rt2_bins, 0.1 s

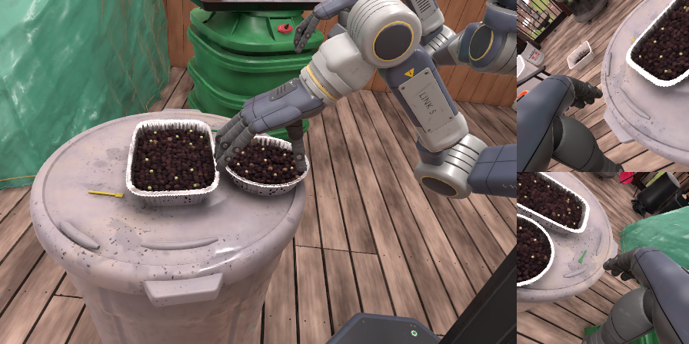R 389 -380 1074, 0 0 -100, 100 0 0, 96, tips 15 -12 123, 21 106 124, 4 106 125, -13 107 122, -28 104 102. L 512 36 1025, 0 0 -100, -100 0 0, 96, tips 15 12 123, 21 -106 124, 4 -106 125, -13 -107 122, -28 -104 102. Camera 529 478 1327, -2 -81 -59, -99 -5 11

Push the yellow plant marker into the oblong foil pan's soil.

0 128 128 119 128 128 128 0 128 128 128 128 128 128 128 128 128 128 128 128 128 128 128 128 127 118 128 128 128 0 128 128 128 128 128 128 128 128 128 128 128 128 128 128 128
